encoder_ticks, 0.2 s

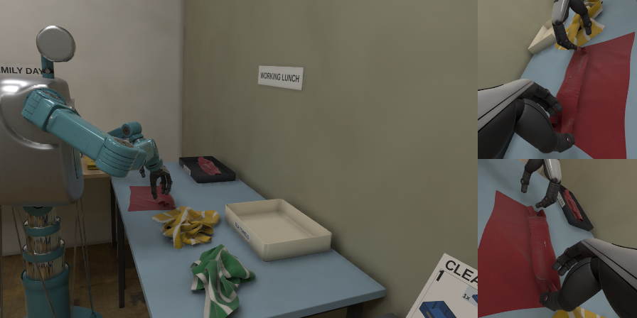R joints 67 50 -85 120 46 -52 33, 424 -119 58, 0 0 -100, 71 71 0, 44, tips 15 17 124, 21 76 125, 4 76 125. L joints 27 33 -36 121 40 -78 5, 421 117 58, 0 0 -100, -71 71 1, 44, tips 15 -18 124, 21 -76 125, 4 -76 125. Torso joints 345. Base. Camera 165 -1489 551, 38 89 -24, 92 -38 5
2809,2621,1076,3418,2569,1462,2427,44,15,17,124,21,76,125,4,76,125,2358,2418,1643,3424,2502,1164,2100,44,15,-18,124,21,-76,125,4,-76,125,345,0,0,2048

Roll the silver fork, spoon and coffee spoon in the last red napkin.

2823,2658,1062,3462,2569,1461,2442,44,15,17,124,21,76,125,4,76,125,2338,2451,1664,3467,2522,1156,2109,43,15,-17,124,21,-76,125,4,-76,125,345,0,0,2048
